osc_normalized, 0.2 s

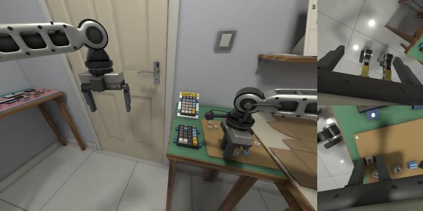R 395 -250 19, 0 0 -100, 97 -22 0, 26. L 447 164 172, 0 0 -100, 0 -100 0, 110. Base. Camera 131 0 356, 88 0 -48, 0 -100 0

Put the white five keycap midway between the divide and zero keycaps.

[0.000, 0.000, -0.014, 0.000, 0.000, 0.000, 0.53, 0.000, 0.000, 0.000, 0.000, 0.000, 0.000, -1.00, 0.000, 0.000, 0.000]
